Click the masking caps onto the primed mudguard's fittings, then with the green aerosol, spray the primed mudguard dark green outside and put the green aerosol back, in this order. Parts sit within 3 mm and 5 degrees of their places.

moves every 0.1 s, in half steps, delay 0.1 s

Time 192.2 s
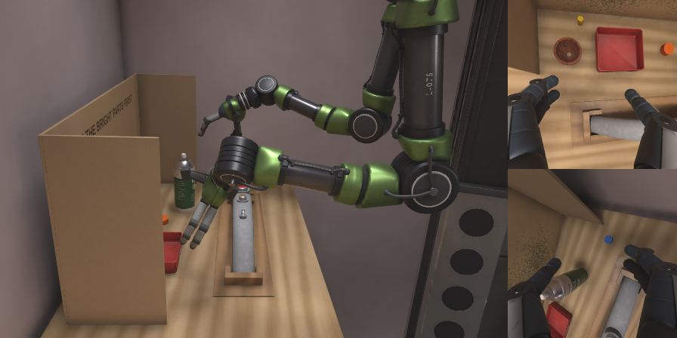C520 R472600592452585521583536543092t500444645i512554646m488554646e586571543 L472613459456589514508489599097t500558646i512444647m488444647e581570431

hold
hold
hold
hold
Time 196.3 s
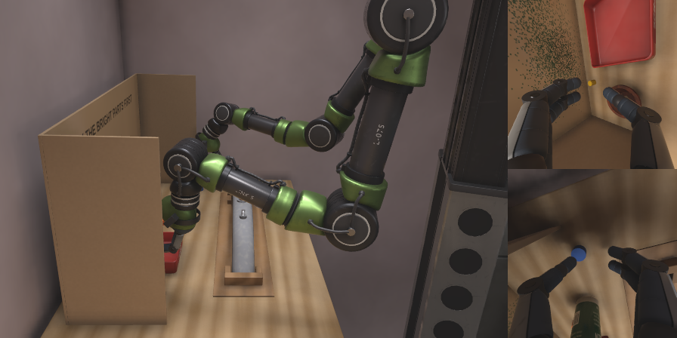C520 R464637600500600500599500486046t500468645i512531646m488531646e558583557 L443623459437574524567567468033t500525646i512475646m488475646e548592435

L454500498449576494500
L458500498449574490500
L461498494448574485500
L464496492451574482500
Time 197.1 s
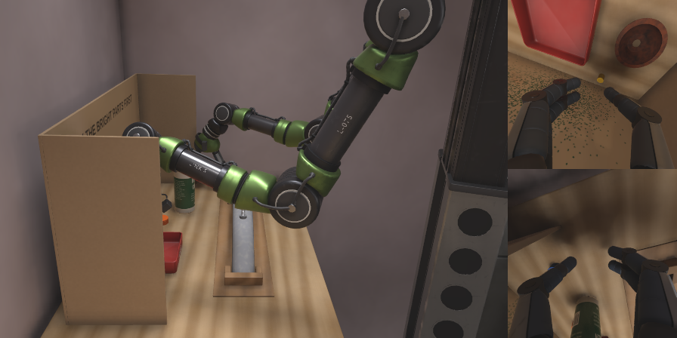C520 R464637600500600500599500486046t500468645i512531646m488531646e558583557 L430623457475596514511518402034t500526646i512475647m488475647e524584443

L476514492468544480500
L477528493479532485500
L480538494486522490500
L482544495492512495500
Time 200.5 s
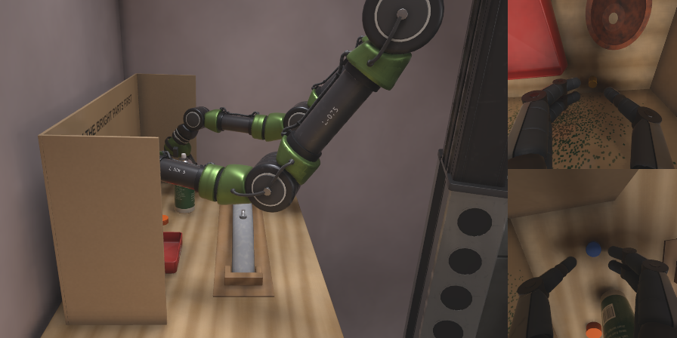C520 R440637590500599516600500499046t500468645i512531646m488531646e541574555 L423635455488599502487500401034t500526646i512475647m488475647e515579446

R503522508 L488522496
R502530511 L482532495t500499500
R502538511t500504500i500497500m500497500 L483538496t500496499i500503500m500503500
R503538508t500502500i500498500m500498500 L491540496t500498500i500502500m500502500
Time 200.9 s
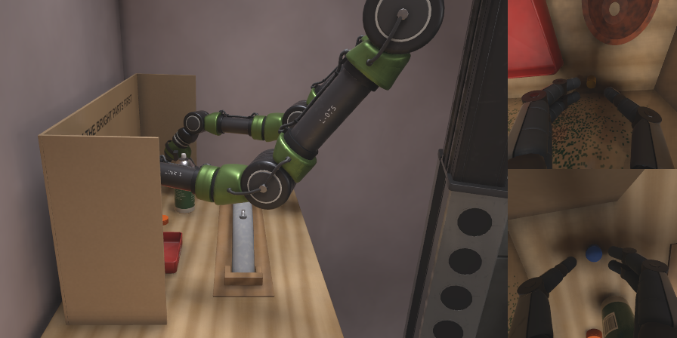C520 R440642592500599516600500499044t500469645i512530646m488530646e539573556 L420641455488599502487500401032t500525646i512475647m488475647e512577447

R504532502t500505499i500496499m500496499 L496534498t500496499i500503500m500503500
R503520501t500503500i500497500m500497500 L501522497t500496500i500504500m500504500
R503510498t500504500i500496500m500496500 L502512499t500495500i500505500m500505500
Rt500503501i500496501m500496501 Li500505500m500505500
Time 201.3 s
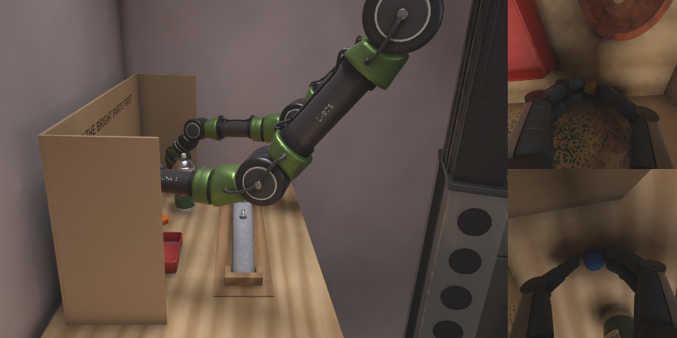C520 R440647593500599516600500499036t500473645i512526646m488526646e538572556 L419646454488599502487500401023t500520645i512480647m488480647e511576447

Rt500504500i500496500m500496500 L503502501t500496500i500505500m500505500
R502500499t500504500i500495500m500495500 Lt500495500i500505500m500505500
Rt500505500i500495500m500495500 Li500505500m500505500
Rt500504500i500495500m500495500 Lt500496500i500505500m500505500
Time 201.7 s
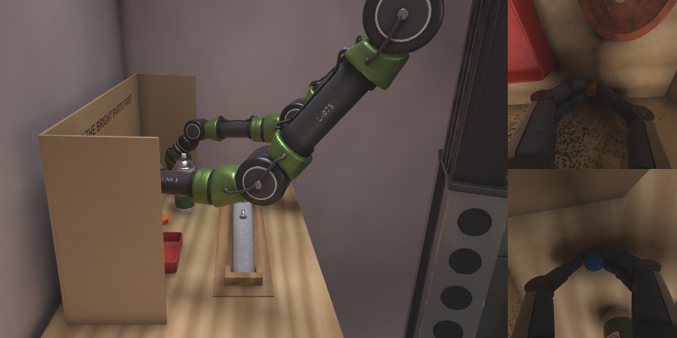C520 R440647592500599516600500499026t500478645i512521646m488521646e538572556 L419646454488599502487500401012t500515645i512485647m488486647e511576447

Rt500504500i500495500m500495500 Lt500495500i500505500m500505500
Rt500499500i500495500m500500499 Lt500501500i500500499m500505500
Rt500501500i500499500m500499500 Lt500501500i500499500m500505500
Rt500510497i500494498m500492498 Lt500491496i500508497m500505497
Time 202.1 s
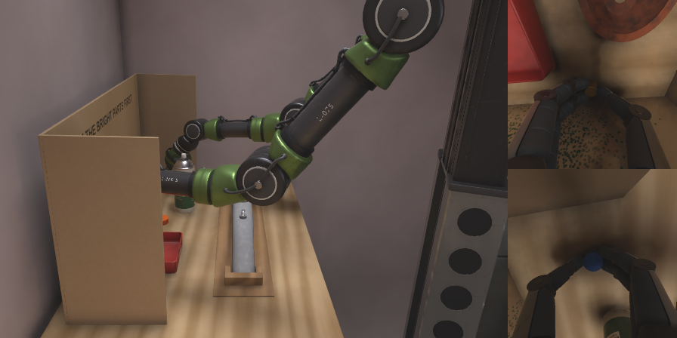C520 R440647592500599516600500499023t500478646i512518647m488520646e538572556 L419646454488599502487500401010t500515646i512486647m488490647e511576447

Rt500520492i500488495m500486495 Lt500481492i500514495m500510495
R503496501t500521491i500485494m500484494 L502496499t500485493
R502488499i500484494m500483494 L503488498t500485493i500515494m500511495
R501478497m500482494 L506478498
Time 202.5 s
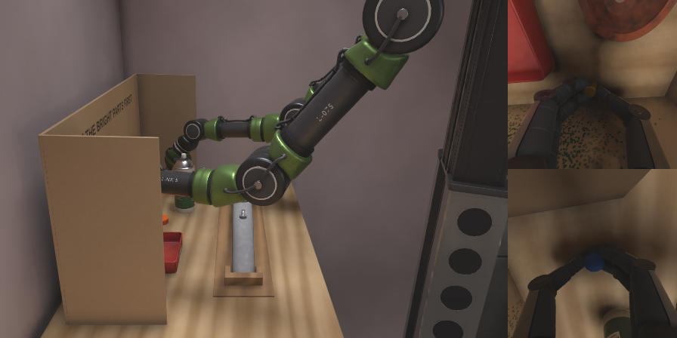C520 R440647593500599516600500499019t500482644i512517646m488519646e538572556 L419646454488599502487500401005t500511644i512487647m488491646e511576447

R498460494501498502500t500519492m500482493 L511464498500498500500t500487494
R495444492504496502500 L516452499501496502500
R488426489509492504500t500520491i500483493m500481493 L522444498503490505500
R476414484513488506500 L528446496507482507500
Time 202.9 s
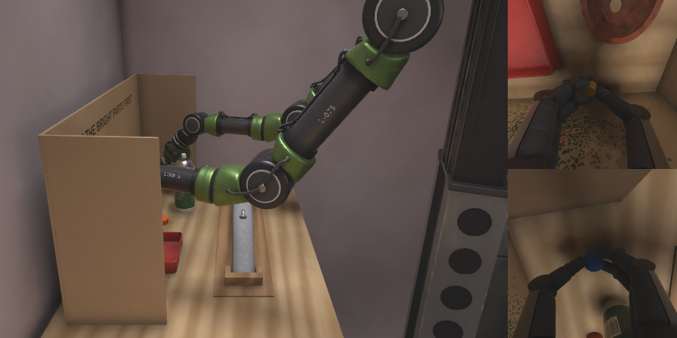C520 R439638591498598518600501501018t500482644i512517646m488519647e540573555 L421638454487599502489501401004t500511644i512487647m488492646e514579446

R463400479521482511500t500521491m500480492 L533456496514470510500
R452386473526478515500 L535468495520460513500i500516493
R458372467526474519500 L533478500528446518500
R474360462520472520500 L531482509534436524500
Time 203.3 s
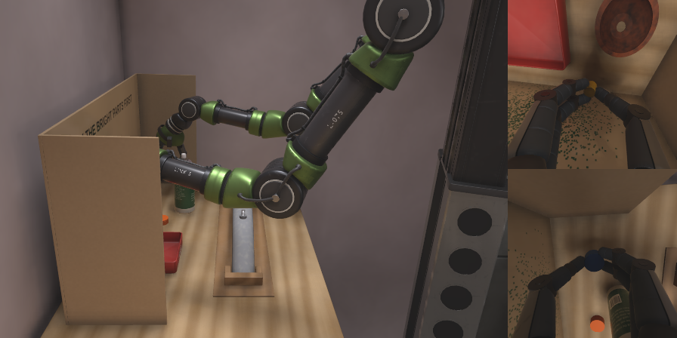C520 R431619588488594531599508514018t500482644i512517646m488519646e539574552 L426632454478597509511512401004t500511644i512487647m488492646e521583443

R508358457510472520500 L527478521540430527500
R543364452502472518500 L521472529544428529500
R581384444495470515500 L516464540549426528500
R605406438490468511500 L513460546551426525500
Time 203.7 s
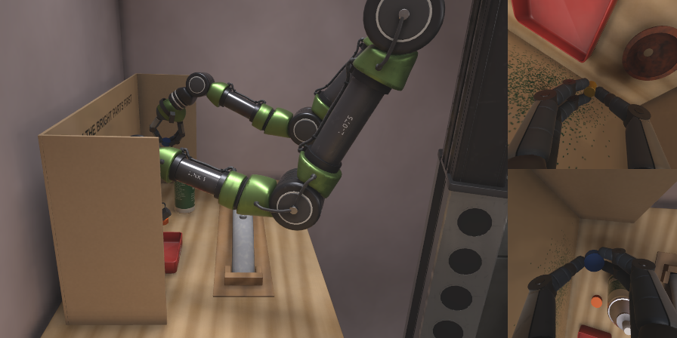C520 R435596579472591531593518532018t500482644i512517646m488519646e546579549 L430628459456588519546541421004t500511644i512487647m488492646e529587440

R621432429486466509500 L511456555553426521500
R627454420486464509500 L511454559556428517500
R628480410488464507500 L513452562557428511500
R625500402488464507500 L520452565557428504500t500485493i500518492m500512495
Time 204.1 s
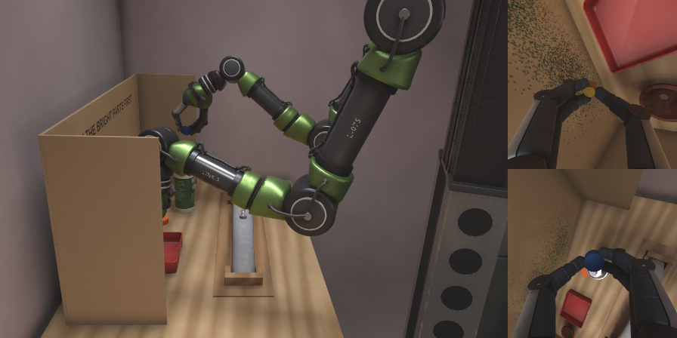C520 R456586565461590518583527549018t500482644i512517646m488519646e563587546 L431620469437575522567566466004t500511644i512487647m488492646e535589440

R614522395491464508500 L527452568559428496500t500483492i500520491m500513494
R599540395491466508500 L536456572558428487500t500481491i500522490m500515493
R577552404492474510500 L548462572555428479500
R557556422493482507500 L559466574553430471500
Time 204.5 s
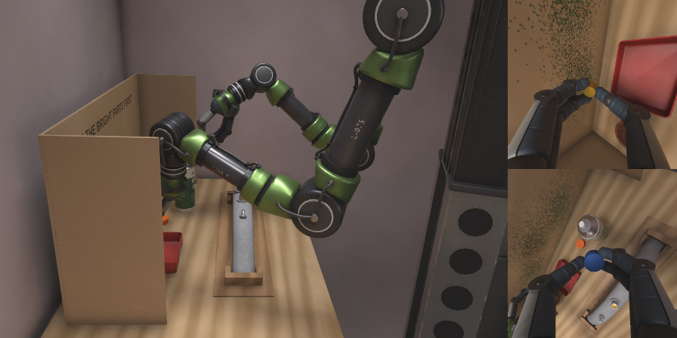C520 R473591546453588505570533563018t500482644i512517646m488519646e584592540 L437612481433572518574564521004t500511644i512488647m488492645e538590440

R536548444494490506500 L573470574549432462500m500514494
R523536464498494504500 L586476573545436455500
R511520484 L599480567538438448500
R506508494498498501500 L611482563529440441500
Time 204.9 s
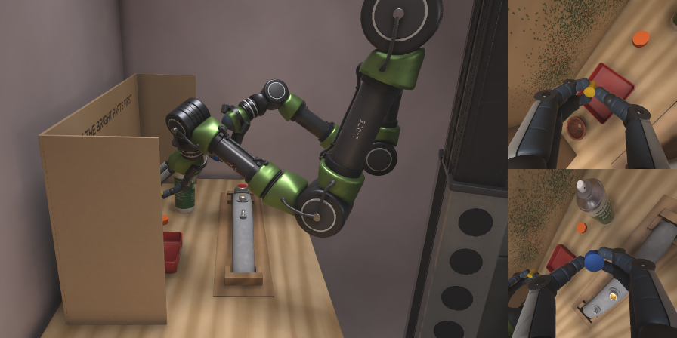C520 R477598539450587501566537566018t500482644i512517646m488519646e594593537 L451607494446583514569534564003t500511644i512488647m488493646e541590442

R503502498 L624482554520444438500
L635484545511446434500
L640484530501448433500
L638484517491450437500
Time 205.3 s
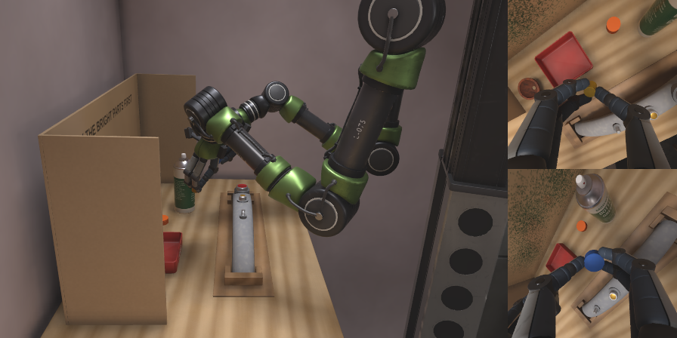C520 R478598538450587500565537566018t500482644i512517646m488519646e594593537 L475605502478597508550505586003t500511644i512488647m488493646e543590443

L624488502485454446500
Rt500520492i500482493 L606496492481460455500i500522489m500513494
L578504489482470468500
L556514491486478478500t500484492i500520490m500511495
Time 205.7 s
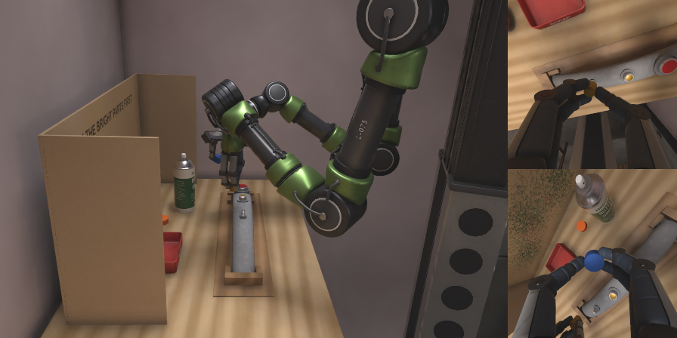C520 R478598538450587500565537566018t500482644i512517646m488519646e594593537 L495604502506600495528503596003t500511644i512488647m488493646e547591443

L533520493491486486500t500488495i500517492m500508496
L520522494495492492500
L510520496
L505516497
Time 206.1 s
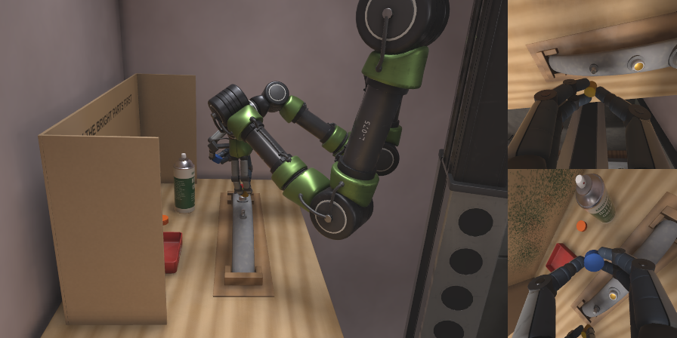C520 R478598538450587500565537566018t500482645i512517646m488519646e594593537 L499607501513599492522505597004t500511645i512488646m488493645e549592442

hold
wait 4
Lm500507497
hold
hold
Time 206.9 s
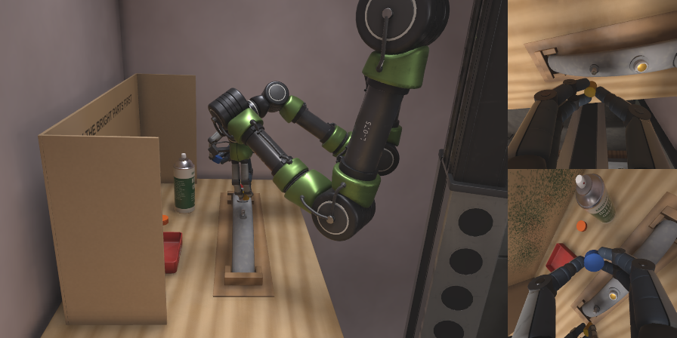C520 R478598538450587500565537566018t500482645i512517646m488519646e594593537 L499609500513599491522506597004t500511645i512488646m488492646e550592441

hold
L502500499499500503500
L502504499499500506500
L500508500498500511500
L501510502499500513500
Rt500520492i500483493m500479491 L501510502498500515500
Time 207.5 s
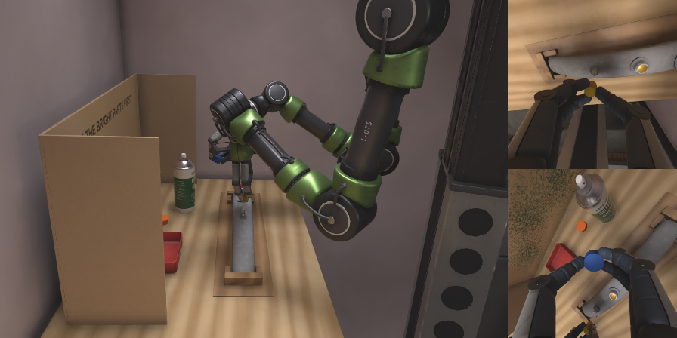C520 R478598538450587500565537566018t500482645i512517646m488519646e594593537 L499610500509599491522507597004t500511645i512488646m488492646e551592440

L503510501498502515500
L502510499499502513500
L500510500
L500512500
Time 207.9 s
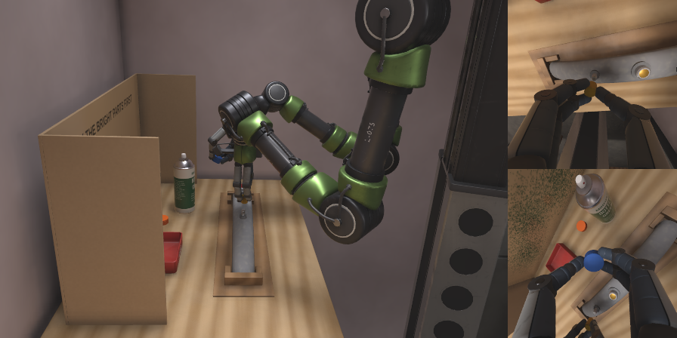C520 R478598538450587500565537566018t500482645i512516646m488518646e594593537 L499612501500599490522510597004t500511645i512488646m488492646e554592439

L500512500
L500512500i500518491
L500510500
L500510500
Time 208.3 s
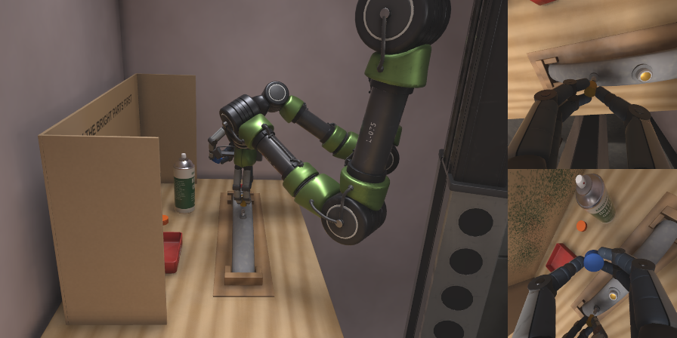C520 R478598539450587500565537566018t500482645i512516646m488518646e594593537 L498614501500599490522510597004t500511645i512488646m488492646e554592438

L502512499
L502514499
L502514499
L503512501
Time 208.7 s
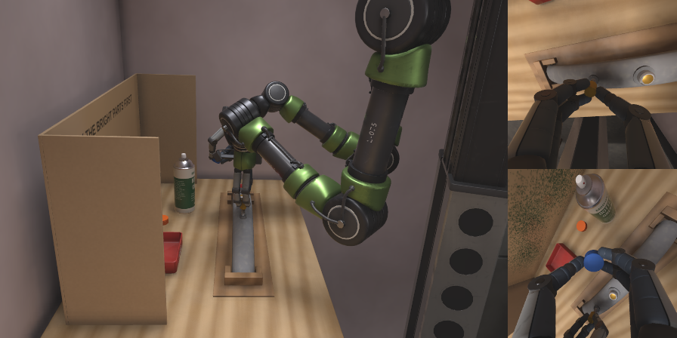C520 R478598538450587500565537566018t500482645i512516646m488518646e594593537 L498616501500599490522510597004t500511645i512488646m488493646e555593438

L503512501
L502512499
L502514499
L502514499
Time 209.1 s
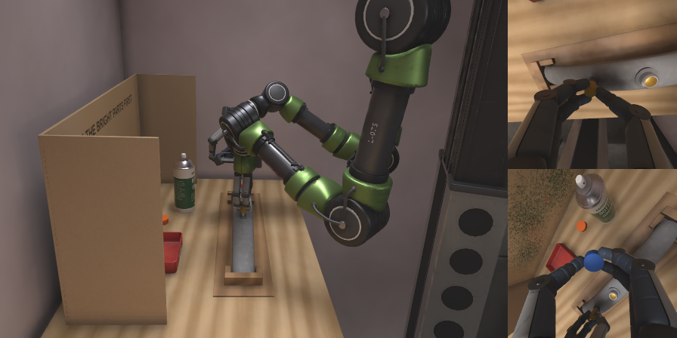C520 R478598538450587500565537566018t500482645i512516646m488518646e594593537 L498619501500599490522510597004t500511645i512488646m488493646e556593437

L502514499m500506498
L503512501
L503512501
L503516501t500484492i500520490m500509496
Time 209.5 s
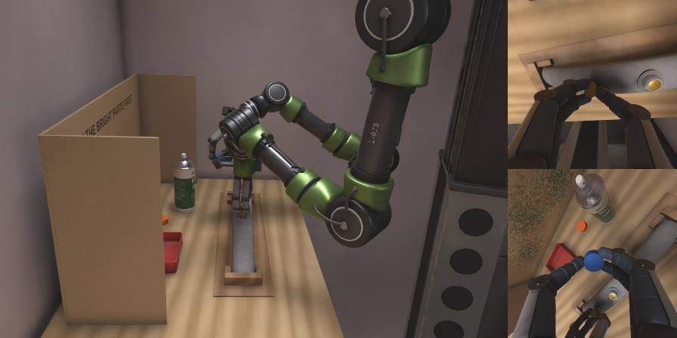C520 R478598538450587500565537566018t500482645i512516646m488518646e594593537 L498621501500599490522510597004t500511645i512488646m488492646e556593437

L503520501t500482491i500522489m500511495
L503522501t500482491i500523488
L502526499t500480490i500519493m500513494
L502530499
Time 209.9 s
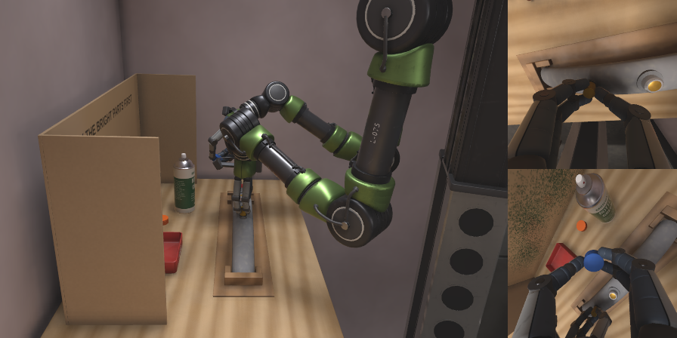C520 R478598538450587500565537566018t500482645i512516646m488518646e594593537 L498621502499600490522510597002t500509643i512487645m488494645e556593437

L501532497m500512494
L501532497
hold
L499500498500500500500
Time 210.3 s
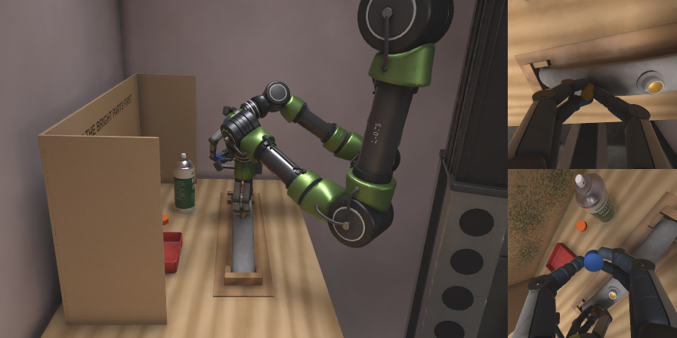C520 R478598538450587500565537566018t500482645i512516646m488518646e594593537 L499623502499599490522510597000t500508642i512486646m488495643e556593437

hold
hold
hold
hold
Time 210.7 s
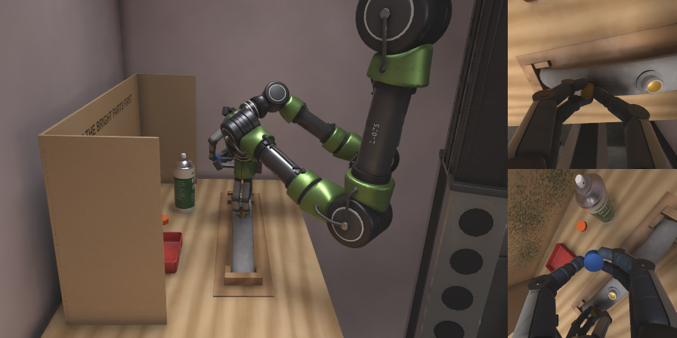C520 R478599539450587500565537566018t500482645i512516646m488518646e594593537 L498622502498599490522510597000t500507642i512485647m488495644e556593437

hold
L504504495499498498500t500484492
Lt500492496i500514494m500504498
L502502496t500505501i500502498m500492501
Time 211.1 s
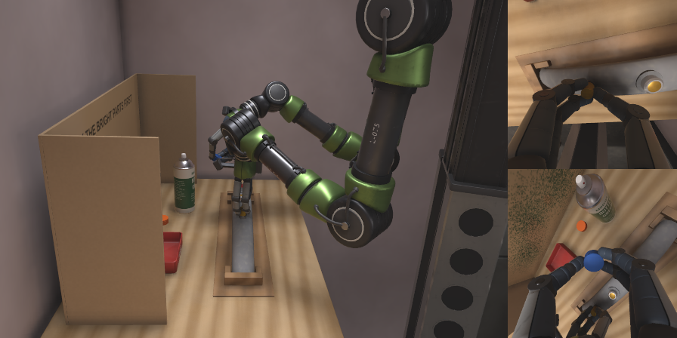C520 R478598539450587500565537566018t500482645i512516646m488518646e594593537 L498622502499599490521510597001t500508643i512485647m488495644e557593437

Lt500513503i500494500m500485503
Lt500514503i500494500m500484503
L501500497t500511502i500494500m500484503
L502492499t500508501i500497500m500493501
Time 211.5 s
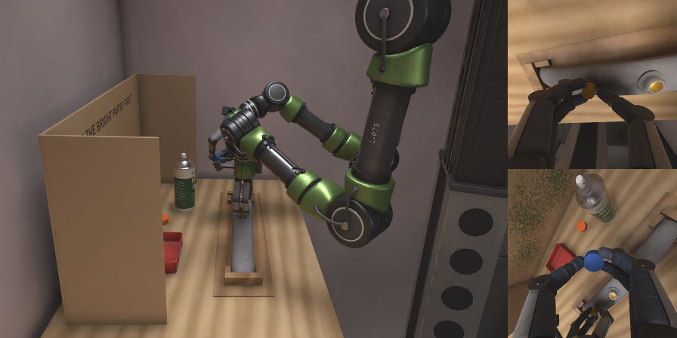C520 R478598538450587500565537566018t500482645i512516646m488518646e594593537 L498622502499599490521510597020t500518645i512480647m488481646e557593436

L500482500t500507501i500499500m500499500
L498464501502500499500i500501500
L496444500503500501500t500505500i500496500m500496500
L486422497508496505500t500509500i500489500m500490500
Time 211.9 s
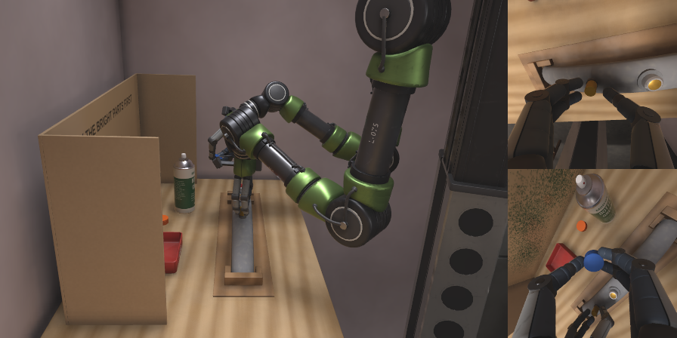C520 R478598539450587500565537566018t500482645i512516646m488518646e594593537 L498618502500600490521510597030t500525646i512478647m488478647e555593438

R503500498 L474408493515490512500
R507500493501498497500 L454412487526482519500
R513500487502494492500 L435428480536474527500
R523498473505490482500 L418464471542466533500
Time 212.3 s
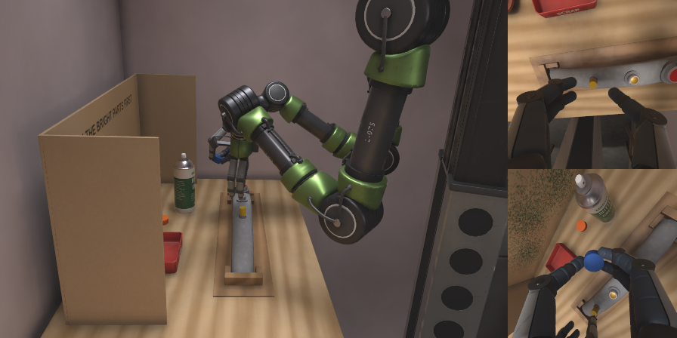C520 R478599538451587500565537566018t500482645i512516646m488518646e594593537 L492603501492600501514500599048t500533646i512468647m488468647e553592438

R536498460508484471500 L409496465544460536500
R554498447511478462500 L414512462539462535500
R565498438513476454500 L425512464533466529500
R569504437515476453500 L445504473524474523500
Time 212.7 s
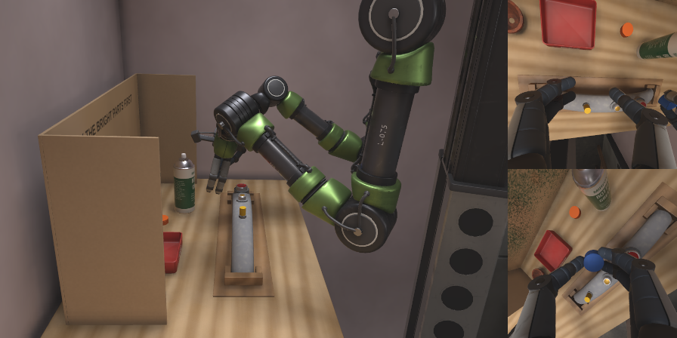C520 R485599531467594500563522574018t500482645i512516646m488518646e588593538 L476601496471593522494476597049t500533646i512467647m488468647e563593431

R562512444513478456500 L465498482515482516500
R549524457512484466500 L483496492
R536534470508488476500
R523538483505494485500
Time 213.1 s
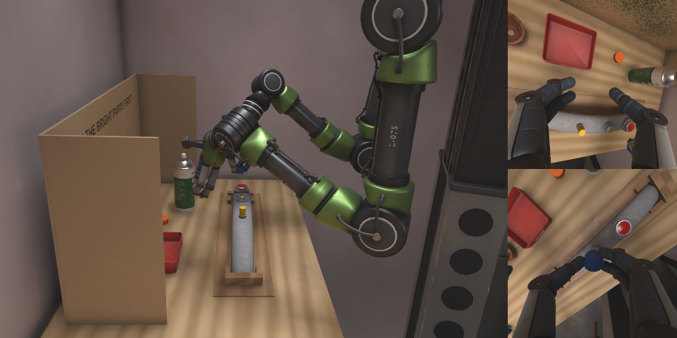C520 R495602522491599505556501583018t500482645i512516646m488518646e584592537 L469601493461588526487466593049t500533646i512467647m488468647e566593430

R514538491
R508532497
R504524500
R503514501
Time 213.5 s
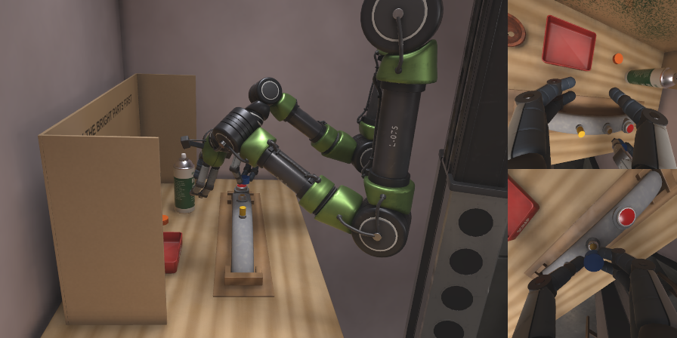C520 R498608520496600507555497584018t500482645i512516646m488518646e586593537 L469601493460588526487466593049t500533646i512467647m488468647e566593430

hold
hold
hold
hold
hold
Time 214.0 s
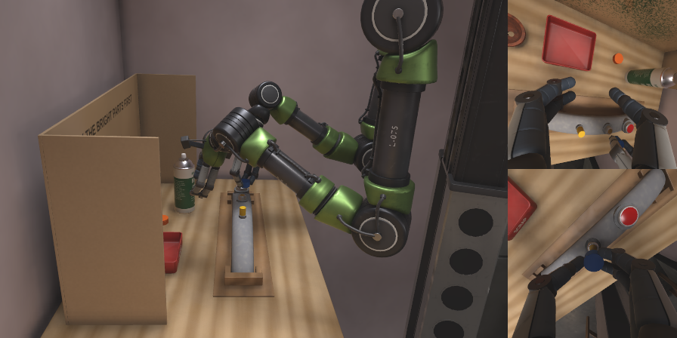C520 R498609520495600506555497584018t500482645i512516646m488518646e587593537 L469601493460588526487466593049t500533646i512467647m488468647e566593430

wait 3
R502500499
R500504500
R500508500
R499510503
R499512503
R499512503
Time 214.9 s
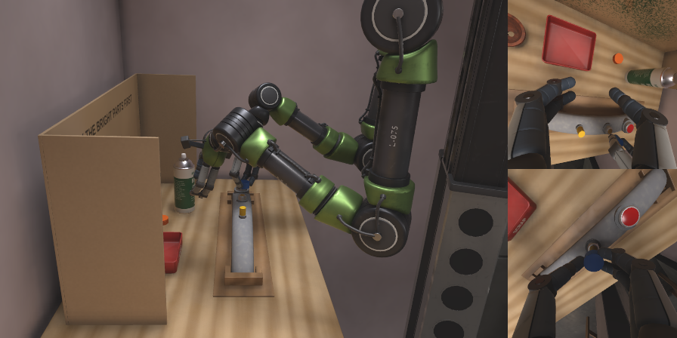C520 R497611520495600506555497584018t500482645i512516646m488518646e587593537 L469601493460588526487466593049t500533646i512467647m488468647e566593430

R499512503503500501500
R499512503
R498512501
R498512501
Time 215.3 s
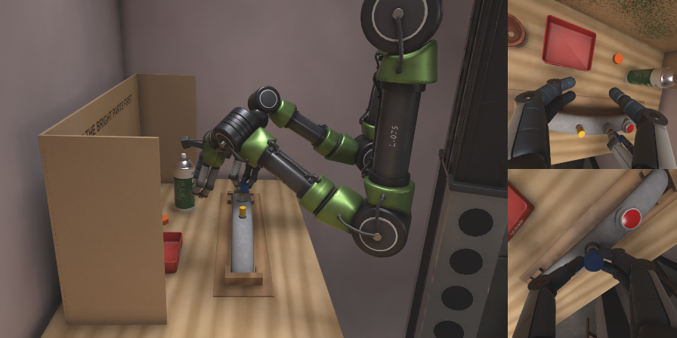C520 R497613521495600508555496584018t500482645i512516646m488518646e588593537 L469601493460588526487466593049t500533646i512467647m488468647e566593430

R498512501
R501512502
R501512502
R503512501
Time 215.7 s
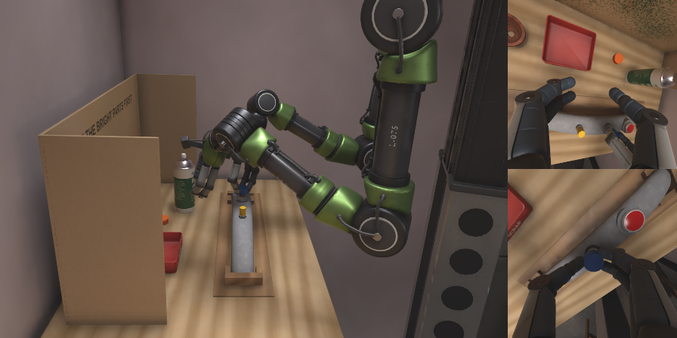C520 R496616521495600508555496584018t500482645i512516646m488518646e588593537 L469601493460588526487466593049t500533646i512467647m488468647e566593430

R502512499
R502512499
R502514499t500519492m500479490
R502514499
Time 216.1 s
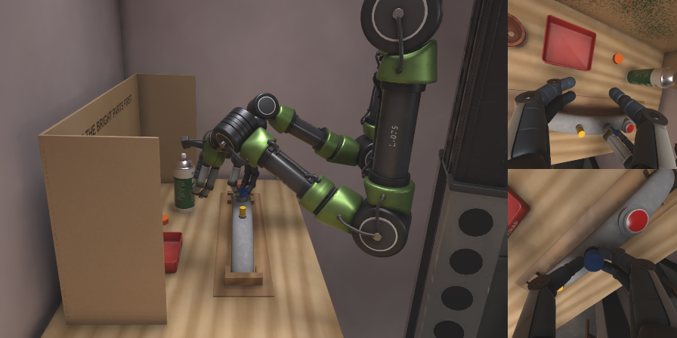C520 R496618521495600508555496584018t500482645i512516646m488518646e589593537 L469601493460588526487466593049t500533646i512467647m488468647e566593430

R502514499
R502512499
R501512497
R501516497
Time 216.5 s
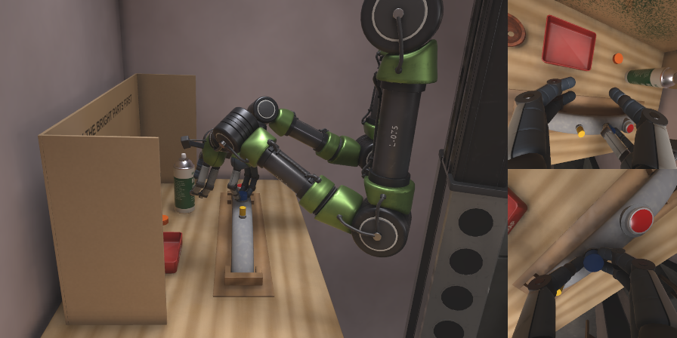C520 R496620521495600508555496584018t500482645i512516646m488518645e590593537 L469601493460588526487466593049t500533646i512467647m488468647e566593430

R501520497
R501524497
R501528497t500521491m500482495
R502530499
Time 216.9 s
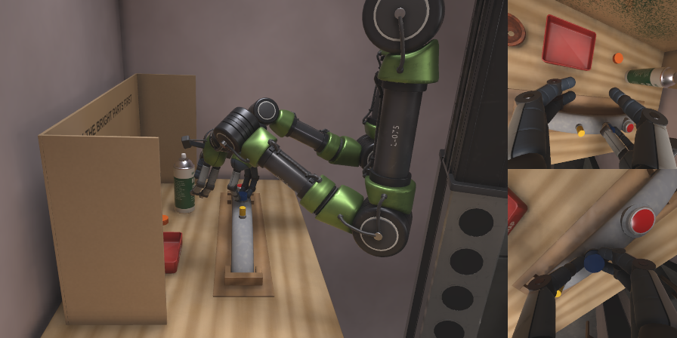C520 R496621521494600508555497584018t500483644i512517646m488519645e590593537 L470601493460588526487466593049t500533646i512467647m488468647e566593430

R502534499
R500500500
R500500500499500498500
hold
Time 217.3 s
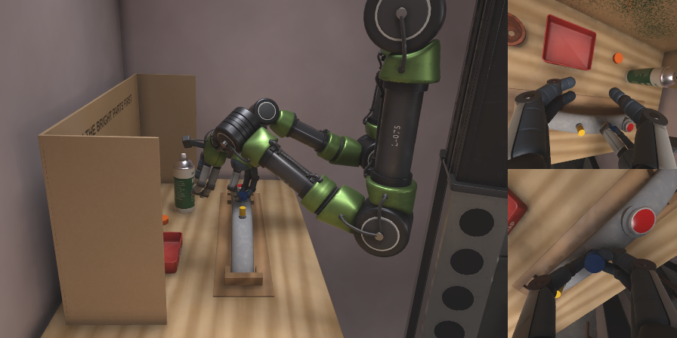C520 R496620521495600508555496584018t500483644i512517646m488519646e589593537 L470601493460588526487466593049t500533646i512467647m488468647e566593430

hold
hold
hold
hold
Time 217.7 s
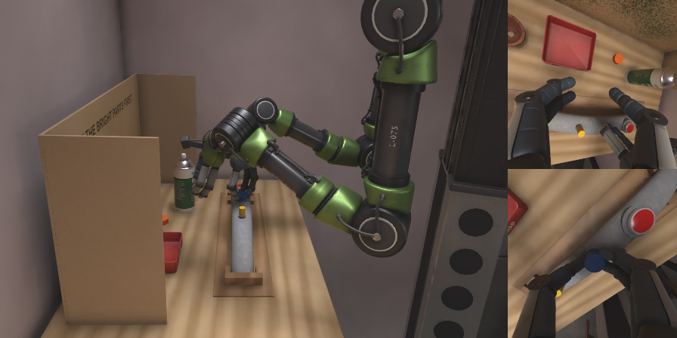C520 R496620521495600508555496584018t500483644i512517646m488519646e589593537 L469601493460588526487466593049t500533646i512467647m488468647e566593430

hold
R502502499t500512496i500490497m500489497 L499502503t500506500i500495500m500494500
R502500499t500501500i500499500m500499500 L499504506
Rt500499500i500501500m500501500 L499506510501500502500
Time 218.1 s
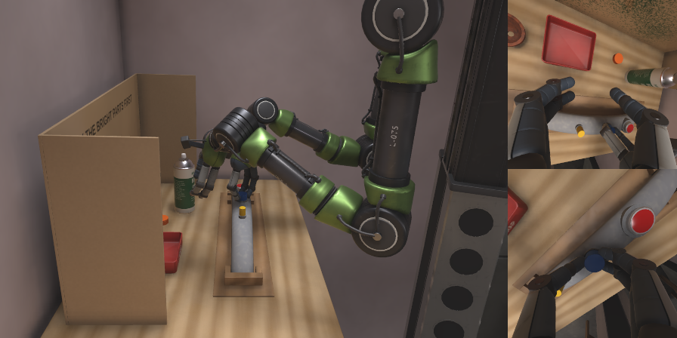C520 R496620521495600508555496584020t500482644i512518646m488520646e589593537 L469602494460588526487466593056t500537646i512464647m488464647e566593430

Rt500498500i500502500m500502500 L499508513504500502500
Rt500497500i500503500m500503500 L499508513
Rt500493500i500507500m500506500 L499508510i500499500
R502490499t500493501i500508500m500506500
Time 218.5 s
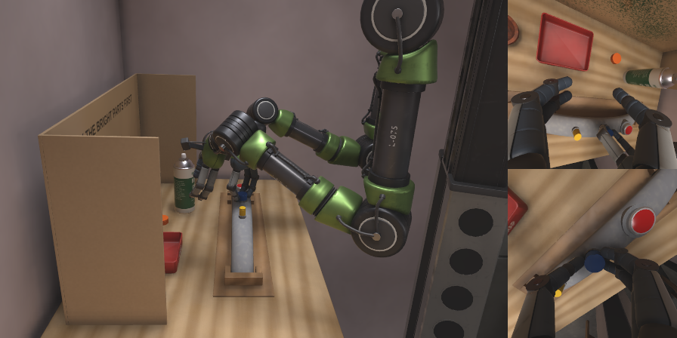C520 R496620521495600508555496584028t500478645i512522646m488524646e590593537 L469603496460587528487465593060t500539646i512463647m488462647e566593430

R502478499i500505500m500503500
R500458500498498501500t500497501 L503498501
R498440501t500495500i500504500m500503500
R494416506498496508500t500493500i500506500m500506500
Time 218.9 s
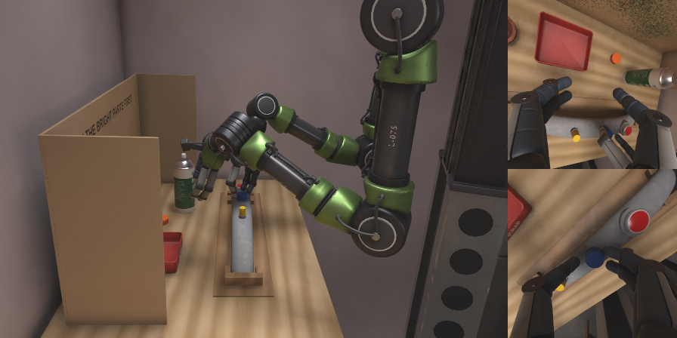C520 R496614521494600507554497584038t500472646i512528646m488527647e587593537 L468603496460587528487465593060t500539646i512462647m488462647e566593430

R490396514496494517500t500494500
R484388527494490532500
R480394539491484546500
R476410544490484551500
